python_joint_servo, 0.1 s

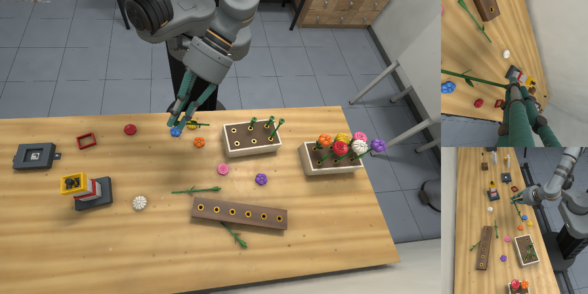R joints 58 -106 10 122 -72 75 -35, 475 -74 245, 49 -50 -71, 87 19 46, 17. Torso joints 712. Base. Camera 764 -32 730, -40 12 -91, 10 99 9
arm.servo_j([1.015, -1.854, 0.174, 2.136, -1.262, 1.306, -0.618])
arm.gripper.move(0.017)
torso.move(0.712)
base.move(0.000, 0.000, 0.000)

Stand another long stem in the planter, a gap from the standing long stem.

arm.servo_j([0.882, -1.950, 0.298, 2.135, -1.387, 1.505, -0.473])
arm.gripper.move(0.013)
